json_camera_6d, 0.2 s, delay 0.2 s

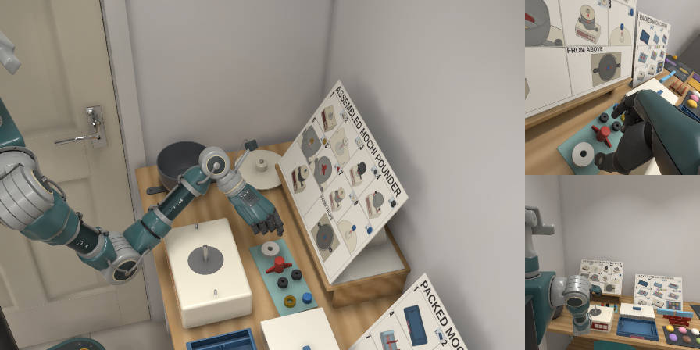R 15 125 1728, 23 62 75, 70 43 -57, 39, tips 15 9 125, 15 84 126, 6 43 74, -10 40 67, -21 39 59. Base. Camera 1449, 3 -70 -71
{"arm": {"position": [0.015, 0.125, 1.728], "rotation": [0.672, -0.660, 0.335, 0.704, 0.429, -0.567], "gripper": 0.039, "thumb": [0.015, 0.009, 0.125], "index": [0.015, 0.084, 0.126], "middle": [0.006, 0.043, 0.074], "ring": [-0.010, 0.040, 0.067], "little": [-0.021, 0.039, 0.059]}, "base": [0.000, 0.000, 0.000]}

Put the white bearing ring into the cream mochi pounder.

{"arm": {"position": [0.019, 0.156, 1.802], "rotation": [0.614, -0.653, 0.443, 0.786, 0.453, -0.421], "gripper": 0.039, "thumb": [0.015, 0.009, 0.125], "index": [0.015, 0.084, 0.126], "middle": [0.006, 0.043, 0.074], "ring": [-0.010, 0.040, 0.067], "little": [-0.021, 0.039, 0.059]}, "base": [0.000, 0.000, 0.000]}
